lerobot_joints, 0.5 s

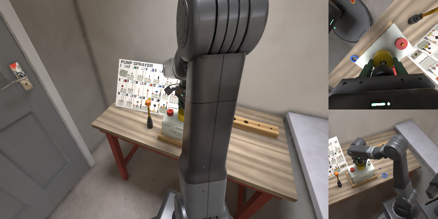R joints -32 24 95 0 61 -110, 453 166 180, 0 0 -100, 62 79 0, 57. Torso joints 366. Base. Camera -92 34 676, 69 30 -66, 40 -92 0
{"j1.pos": -31.7, "j2.pos": 23.9, "j3.pos": 94.8, "j4.pos": 0.0, "j5.pos": 61.2, "j6.pos": -110.1, "grip.pos": 52, "t1.pos": 366.2, "forward.pos": 0.0, "left.pos": 0.0, "turn_left.pos": 0.0}

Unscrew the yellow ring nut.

{"j1.pos": -31.7, "j2.pos": 23.9, "j3.pos": 94.7, "j4.pos": 0.1, "j5.pos": 61.3, "j6.pos": -166.7, "grip.pos": 43, "t1.pos": 366.1, "forward.pos": 0.0, "left.pos": 0.0, "turn_left.pos": 0.0}
